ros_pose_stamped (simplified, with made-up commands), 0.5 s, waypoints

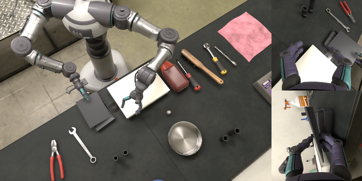R 401 88 39, 69 69 -21, -15 -15 -98, 12, tips 0 -13 96, 8 10 97, -8 10 97. L 428 300 112, 65 -27 -71, -14 -96 24, 55, tips 0 34 96, 8 -33 97, -8 -33 97. Camera 651 369 965, -34 -7 -94, -19 98 0
right_pose: {position: {x: 0.4015, y: 0.0879, z: 0.0392}, orientation: {x: -0.719, y: 0.296, z: -0.240, w: 0.581}}
right_gripper: {position: 0.0116}
right_thumb: {thumb_x: 0.0000, thumb_y: -0.0132, thumb_z: 0.0959}
right_index: {index_x: 0.0076, index_y: 0.0097, index_z: 0.0966}
right_middle: {middle_x: -0.0076, middle_y: 0.0096, middle_z: 0.0970}
left_pose: {position: {x: 0.4279, y: 0.3003, z: 0.1119}, orientation: {x: 0.924, y: -0.023, z: 0.355, w: 0.139}}
left_gripper: {position: 0.0554}
left_thumb: {thumb_x: 0.0000, thumb_y: 0.0336, thumb_z: 0.0962}
left_index: {index_x: 0.0076, index_y: -0.0329, index_z: 0.0968}
left_middle: {middle_x: -0.0076, middle_y: -0.0333, middle_z: 0.0968}

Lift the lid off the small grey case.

right_pose: {position: {x: 0.4014, y: 0.0875, z: 0.0372}, orientation: {x: -0.718, y: 0.294, z: -0.238, w: 0.585}}
right_gripper: {position: 0.0000}
right_thumb: {thumb_x: 0.0000, thumb_y: -0.0053, thumb_z: 0.0960}
right_index: {index_x: 0.0076, index_y: 0.0020, index_z: 0.0967}
right_middle: {middle_x: -0.0076, middle_y: 0.0048, middle_z: 0.0964}
left_thumb: {thumb_x: 0.0000, thumb_y: 0.0338, thumb_z: 0.0962}
left_index: {index_x: 0.0076, index_y: -0.0334, index_z: 0.0969}
left_middle: {middle_x: -0.0076, middle_y: -0.0323, middle_z: 0.0968}
